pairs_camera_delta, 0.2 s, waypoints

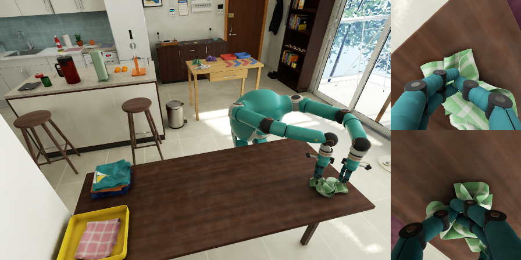R 675 253 1098, 6 88 48, 48 -44 76, 0, tips 0 -6 145, 12 1 146, -12 7 146. L 816 276 1101, -3 88 48, -50 40 -76, 0, tips 0 6 146, 12 -3 147, -12 -3 147. Base. Camera 959, -5 -82 -58

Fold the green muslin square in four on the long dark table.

R: position x=+15 y=+26 z=-4 rotation rx=-0.1 ry=-0.4 rz=-0.2 thumb thumb_x=+0 thumb_y=+11 thumb_z=-6 index index_x=+0 index_y=-7 index_z=-3 middle middle_x=+0 middle_y=-9 middle_z=-4 | L: position x=-1 y=+0 z=+1 thumb thumb_x=+0 thumb_y=-15 thumb_z=-7 index index_x=+0 index_y=+13 index_z=-6 middle middle_x=+0 middle_y=+12 middle_z=-6 | base forward=+0 left=-1 turn_left=+0.0
